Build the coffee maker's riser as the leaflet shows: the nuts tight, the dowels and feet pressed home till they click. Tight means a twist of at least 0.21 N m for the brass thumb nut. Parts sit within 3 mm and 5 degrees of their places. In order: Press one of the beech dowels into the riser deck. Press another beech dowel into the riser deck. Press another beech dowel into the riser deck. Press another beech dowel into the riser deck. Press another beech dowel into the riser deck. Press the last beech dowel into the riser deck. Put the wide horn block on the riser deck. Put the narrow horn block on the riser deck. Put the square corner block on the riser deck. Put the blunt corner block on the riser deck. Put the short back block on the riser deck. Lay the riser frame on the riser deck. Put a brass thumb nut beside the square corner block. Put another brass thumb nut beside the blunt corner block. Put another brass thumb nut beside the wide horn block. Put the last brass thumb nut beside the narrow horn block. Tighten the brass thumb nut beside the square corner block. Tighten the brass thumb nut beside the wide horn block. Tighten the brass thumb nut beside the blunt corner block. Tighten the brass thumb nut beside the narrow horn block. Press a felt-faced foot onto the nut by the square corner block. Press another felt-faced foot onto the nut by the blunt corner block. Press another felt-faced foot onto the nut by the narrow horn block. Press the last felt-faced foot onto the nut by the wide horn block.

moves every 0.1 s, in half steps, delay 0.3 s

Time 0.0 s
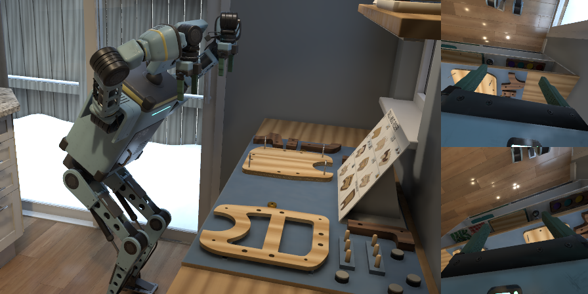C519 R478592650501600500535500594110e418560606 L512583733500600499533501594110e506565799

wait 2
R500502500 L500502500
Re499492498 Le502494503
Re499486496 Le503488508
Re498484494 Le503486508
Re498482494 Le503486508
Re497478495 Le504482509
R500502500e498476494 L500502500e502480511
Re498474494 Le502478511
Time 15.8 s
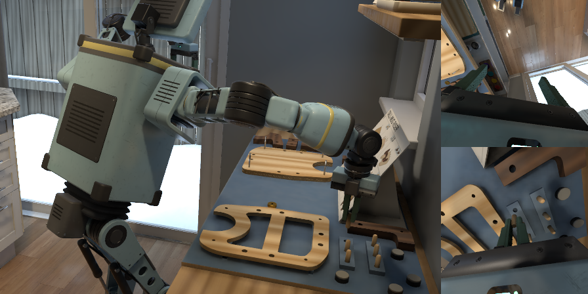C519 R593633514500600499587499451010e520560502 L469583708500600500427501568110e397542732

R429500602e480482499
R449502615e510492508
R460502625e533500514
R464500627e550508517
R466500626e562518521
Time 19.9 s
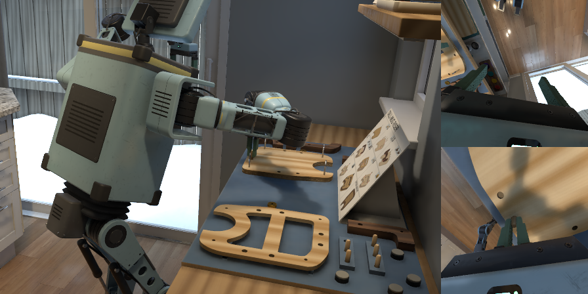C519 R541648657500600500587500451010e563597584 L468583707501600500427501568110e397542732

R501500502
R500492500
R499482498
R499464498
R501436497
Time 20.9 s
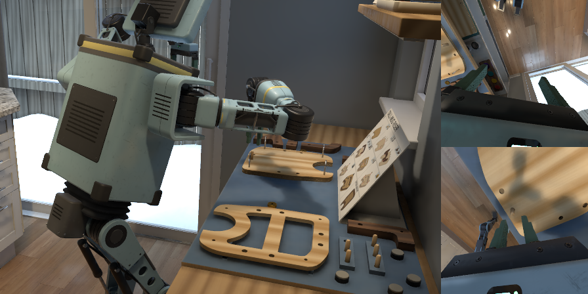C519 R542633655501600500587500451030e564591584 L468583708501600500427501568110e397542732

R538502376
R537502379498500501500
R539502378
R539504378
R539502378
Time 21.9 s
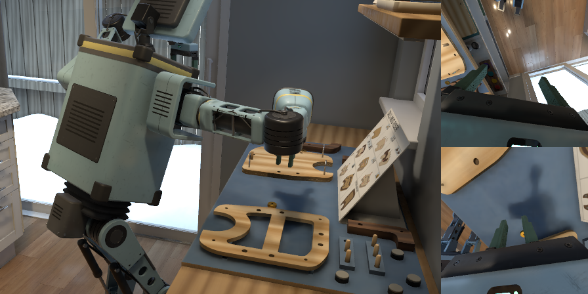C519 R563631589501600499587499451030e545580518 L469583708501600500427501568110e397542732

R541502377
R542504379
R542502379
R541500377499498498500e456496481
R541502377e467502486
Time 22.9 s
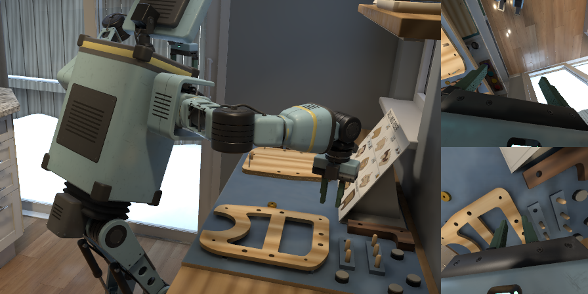C519 R584631522500600500587500451030e512573496 L468583708501600500427501568110e397542732

R520536453e513510506
R507532486
R501520502
hold
hold
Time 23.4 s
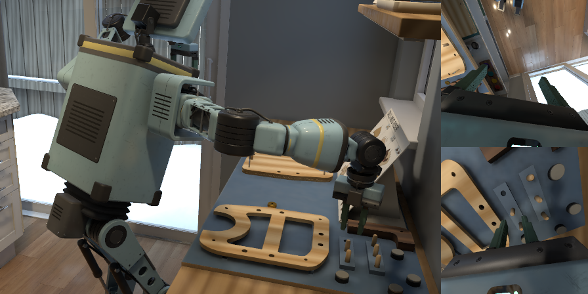C519 R591638500500600499587500451030e515575496 L469583708501600500427501568110e397542732

R500502500
R500504500
R498518504
R497534509
R497542507
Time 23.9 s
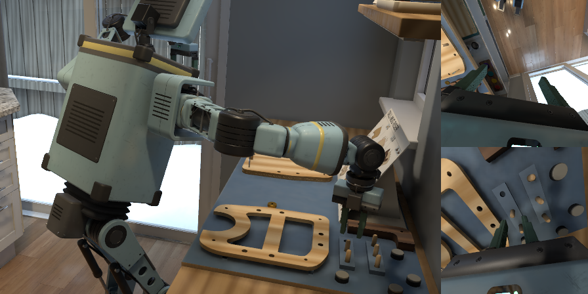C519 R591639500500600499587500451030e515575496 L469583708501600500427501568110e397542732

R499542503
R500526500
R500508500
hold
R500500500500500500470
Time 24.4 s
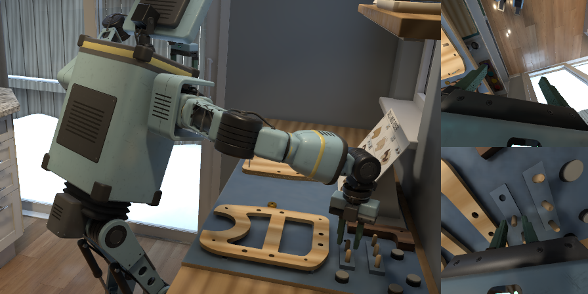C519 R591649501500600499587500451030e516576497 L469583708501600500427501568110e397542732

R500500500
hold
hold
hold
hold
R500484500
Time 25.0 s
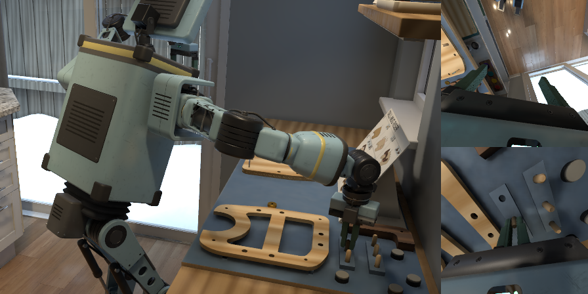C519 R591649501500600499587500451011e516577497 L469583708501600500427501568110e397542732

R500464500e491498497
R498432501e489496495
R499408510
R498410544
R498430583
R496460613
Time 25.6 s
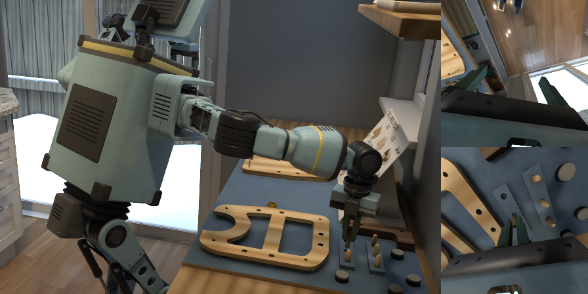C519 R591641501500600499587500451010e515576496 L469583708500600500427501568110e397542732

R491486628e528504513
R484500631e530510513
R474502628e532508515
R466500626e533506517
R459500626e539508522
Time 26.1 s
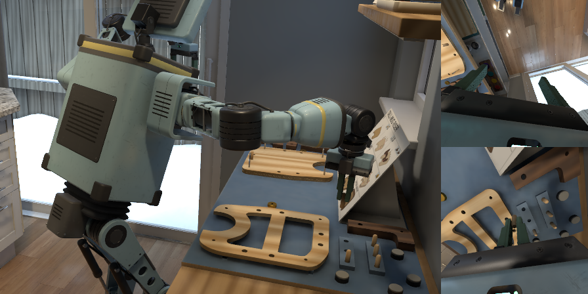C519 R590625524500600499587499451010e518573498 L468583708500600500427501568110e397542732

R458500624e549512530
R458502624
R459500623
R459500623
R458500624
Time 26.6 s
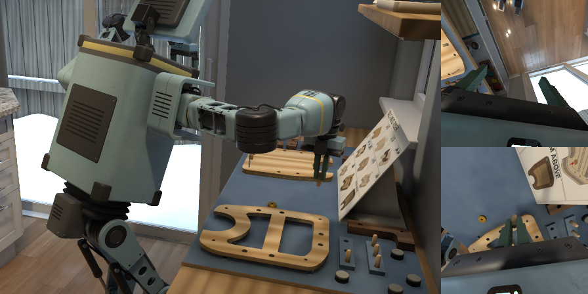C519 R581626559500600499587499451010e528575504 L468583708500600500427501568110e397542732

R459500626
R460500625
R459500623
R459500623e561520613
R460500625
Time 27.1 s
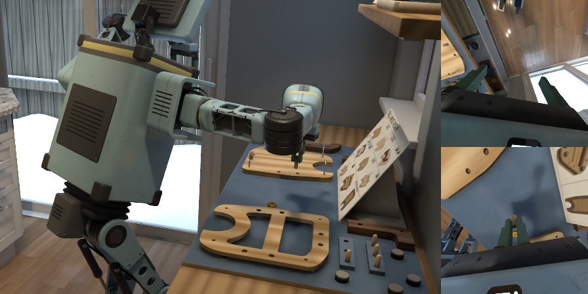C519 R570626593500600500587499451010e547581521 L468583708500600500427501568110e397542732

R460500625
R459500626
R460500625
R460500625
R460500625e495498630
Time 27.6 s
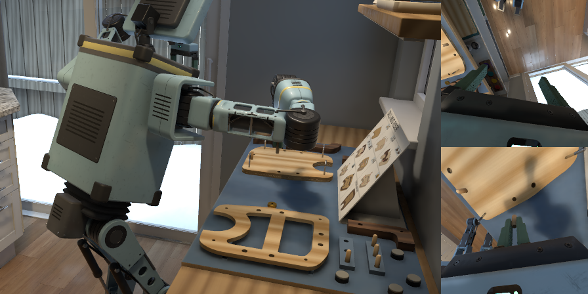C519 R559626628500600500587500451010e563587553 L468583708500600500427501568110e397542732

R460506620e488478619
R467532599502502499500e484488592
R477558570
R490560535
R498544511
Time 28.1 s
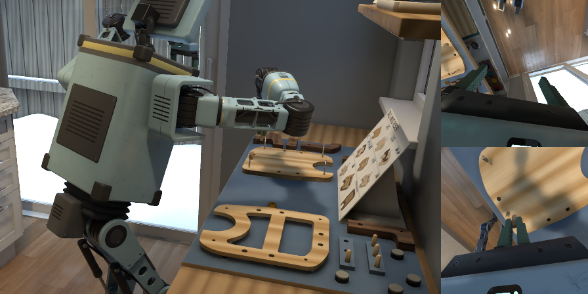C519 R548627662500600500587500451010e564587588 L469583708501600500427501568110e397542732

R500522500
hold
hold
hold
R502512499
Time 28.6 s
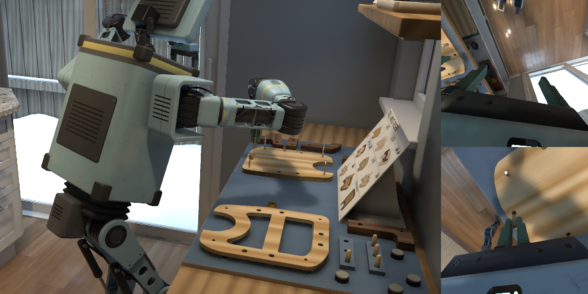C519 R545638671500600500587500450010e561591597 L469583708500600500427501568110e397542732

R499524498
R499530498
R499532498
R499532498
R500530500
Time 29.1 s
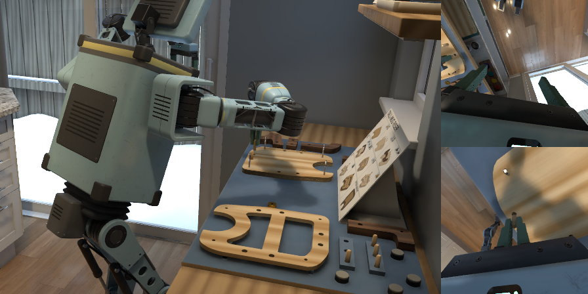C519 R544642671500600500587500450010e561592597 L469583708501600500427501568110e397542732

R502526499
R502534499
hold
R502528499
hold
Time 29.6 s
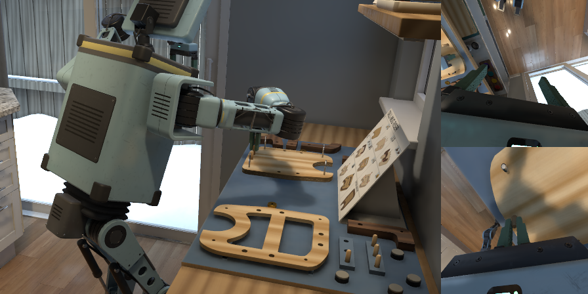C519 R544647671500600501587500450010e561595596 L468583707501600500427501568110e397542732

hold
R501512497
R501502497496500501510
R501500497496500501506
hold
hold
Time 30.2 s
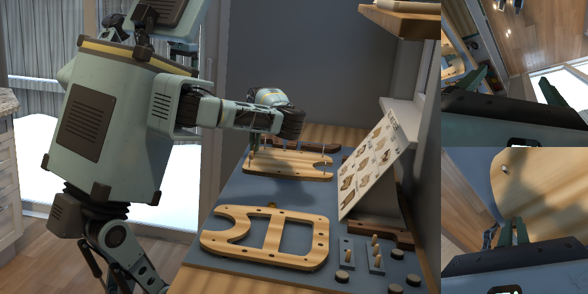C519 R544647671501600501587500450010e561595596 L468583708501600500427501568110e397542732

R500496500
R500488500
R500478500
R500472500
R500472500
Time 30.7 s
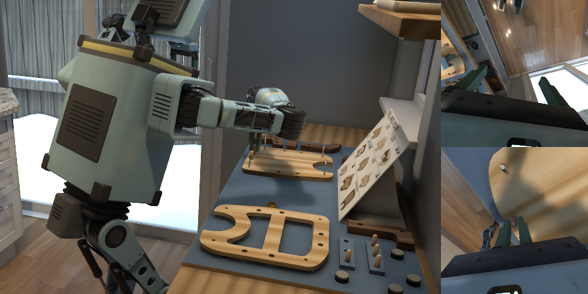C519 R544647671500600499587499450016e561595597 L468583708501600500427501568110e397542732

R500482500
hold
hold
R500502500500500500492
hold
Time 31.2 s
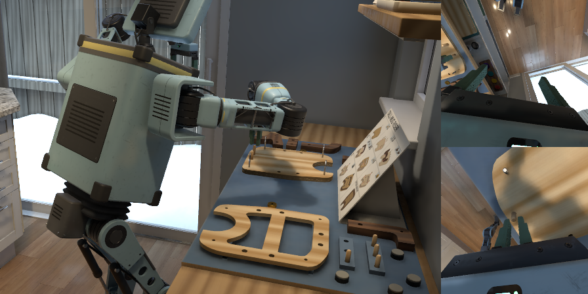C519 R544641671500600499587499450016e561592597 L468583708501600500427501568110e397542732

hold
R500500500
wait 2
R500502500
R500512500
R500524500
R500530500
R500540500
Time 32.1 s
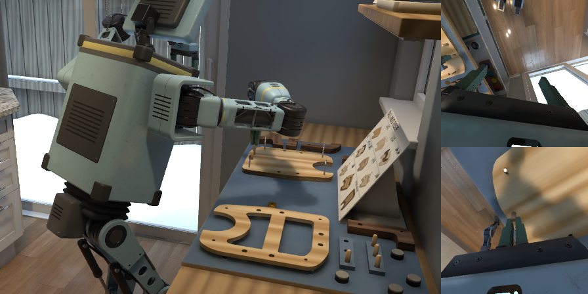C519 R544641671500600499587499450007e561592597 L468583708501600500427501568110e397542732

R502542496498500501500
hold
hold
hold
R509522489
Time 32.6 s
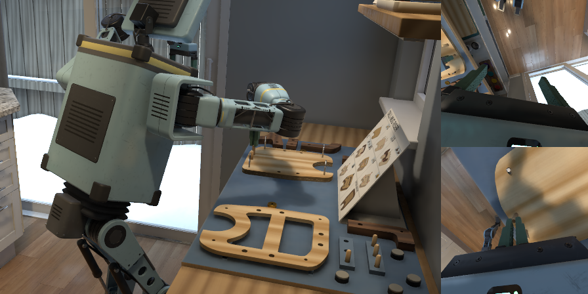C519 R544643672500600501587501450007e561593597 L468583707501600500427501568110e397542732

R511506488494500499523
R509490492
R499476498
R495476503
hold
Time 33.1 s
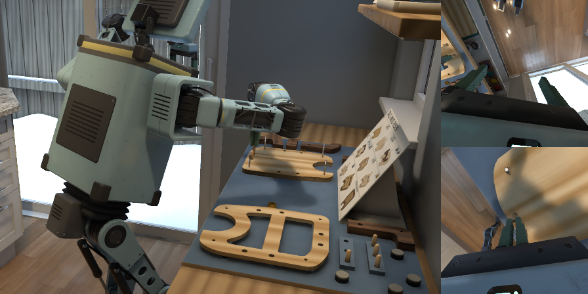C519 R545642671500600500587501450013e561593596 L468583708500600499427501568110e397542732

hold
hold
hold
hold
R498502501500512500500
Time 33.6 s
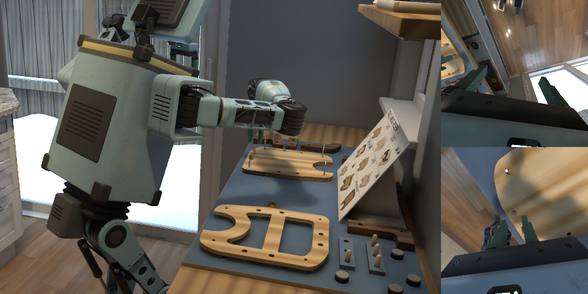C519 R544639671500600500587500450030e561592597 L468583708501600500427501568110e397542732

R498506501500526500500
R499508498500546500500
R497512499500562500500e501502497
R498518501500556500500
R500524500500540500500
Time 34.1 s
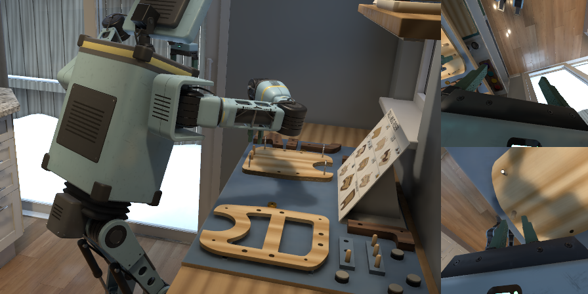C519 R544639671500600500582500442030e561592597 L468583708501600500427501568110e397542732

R500530500500520500500
R500528500500506500470
R500518500
hold
hold
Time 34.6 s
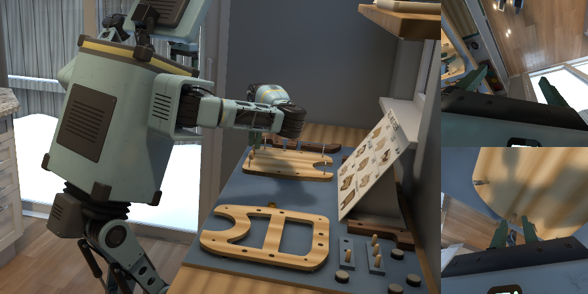C519 R544645671500600500551500414030e561594597 L468583708501600500427501568110e397542732

hold
hold
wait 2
R500502500501500502520
hold
R500500500500500500500
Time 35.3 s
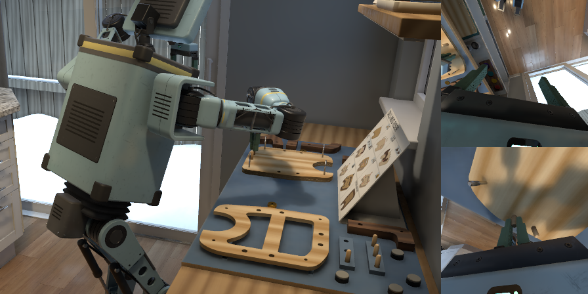C519 R544647671500600500551500414010e561595597 L468583708501600500427501568110e397542732

R500500500
hold
hold
R500498500
R500484500
R500470500
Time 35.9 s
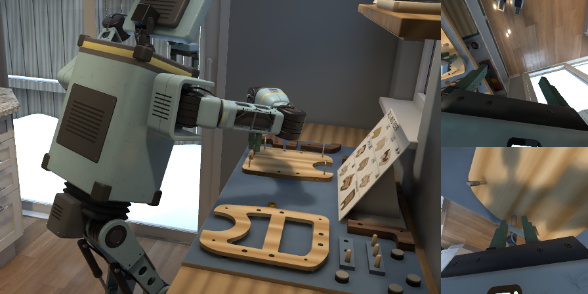C519 R544647671500600500551500414030e561595596 L468583708501600500427501568110e397542732

R500464500
R500466500
R500480500
hold
R500500500
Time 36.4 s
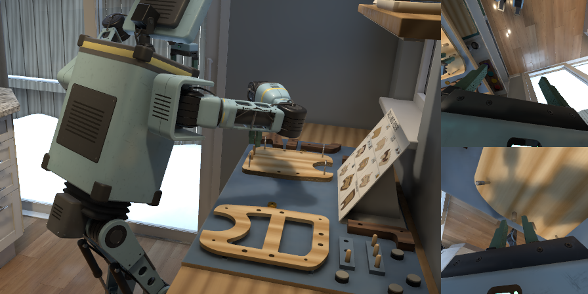C519 R544641671500600500551500414030e561593597 L468583708501600500427501568110e397542732

hold
hold
R500508500
R500514500500500500478
R500512500
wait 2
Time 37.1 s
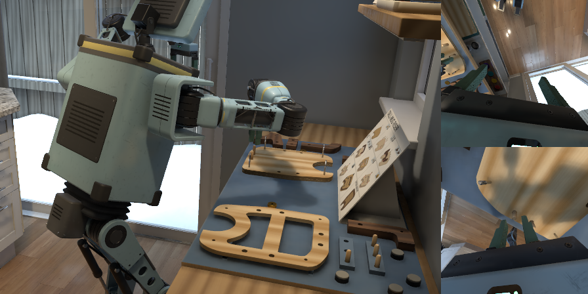C519 R544640671500600500551500414028e561592597 L468583708501600500427501568110e397542732

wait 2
R500502500
R502514499
R502526499
R500532500
R500542500
R501544497
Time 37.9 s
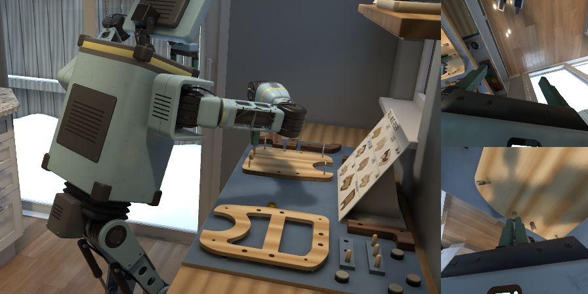C519 R544642671500600500551500414007e561593597 L468583708501600500427501568110e397542732

hold
hold
hold
R508534490
R511524488496500501523
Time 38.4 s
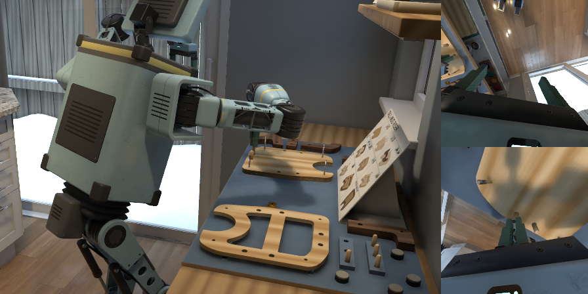C519 R543643672500600502551502414008e561594597 L468583707501600500427501568110e397542732

R511506488
R506490491
R497478502
R493474507499500498500
R493486504
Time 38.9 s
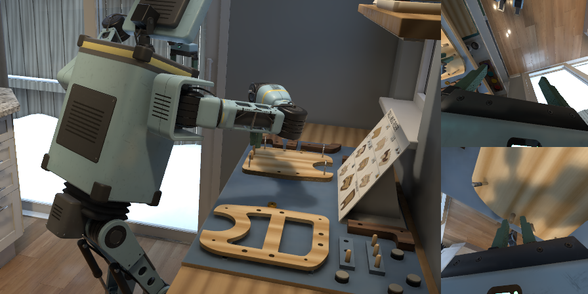C519 R545643670499600501551501414030e562594595 L469583708500600499427501568110e397542732

hold
hold
hold
hold
R500504500500512500500
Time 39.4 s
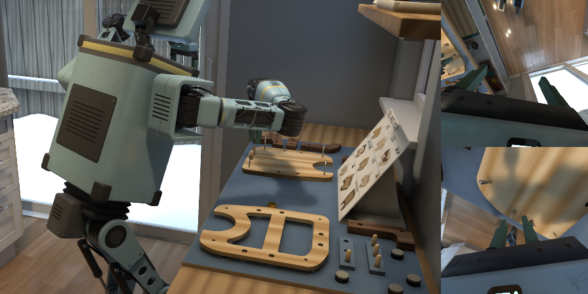C519 R544639671500600500551500414031e561592597 L468583708501600500427501568110e397542732

R501510502500526500500
R503522501500534500500
R500530500500534500500
R500534500500522500500
R500530500
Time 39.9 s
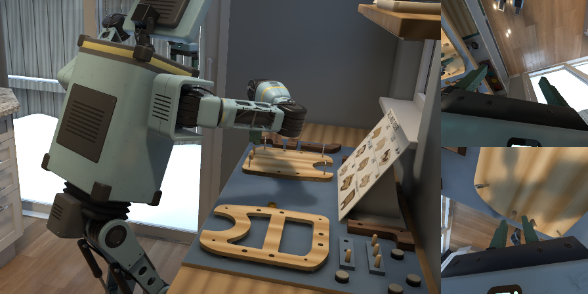C519 R544640671500600500540500408031e561593597 L468583708501600500427501568110e397542732

R500518500
hold
R500502500
R500502500500500500469
hold
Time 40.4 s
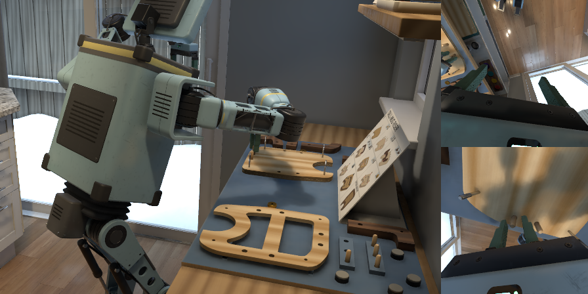C519 R544647671500600500528500404031e561596596 L468583708501600500427501568110e397542732

hold
hold
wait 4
R500500500500500500520
hold
hold
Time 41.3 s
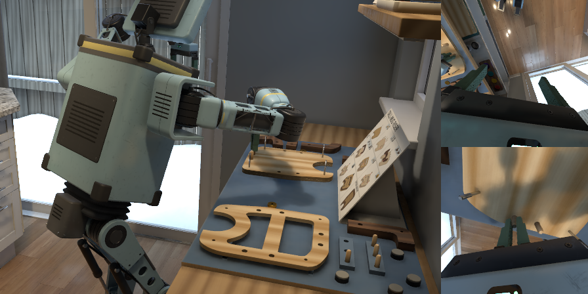C519 R544647671500600500528500404010e561597596 L468583708501600500427501568110e397542732

hold
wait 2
R500498500
R500486500
R500470500
R500464500
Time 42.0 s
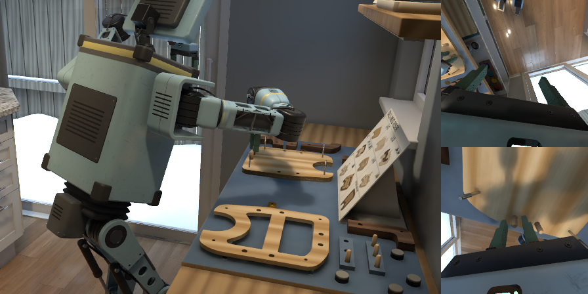C519 R544647671500600500528500404030e561596596 L468583708501600500427501568110e397542732

R500466500
R500480500
hold
R500500500
hold
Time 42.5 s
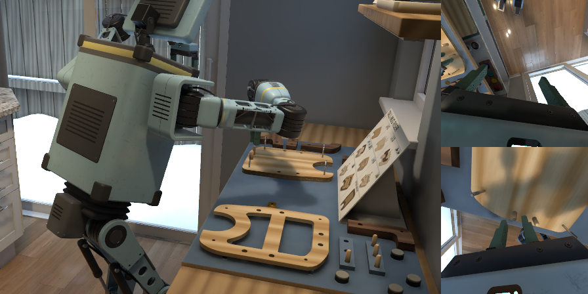C519 R544639671500600500528500404030e561593597 L468583708501600500427501568110e397542732

hold
R497508499
R497514499500500500478
R500512500
hold
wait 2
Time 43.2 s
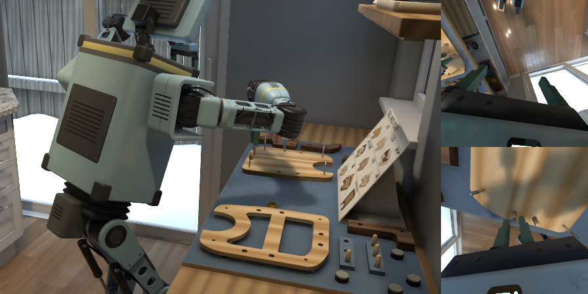C519 R544641671500600500528500404013e561594597 L468583708501600500427501568110e397542732

hold
R500502500
R500508500
R500516500
R500524500
R500530500
R499538498
R499544498e499512496
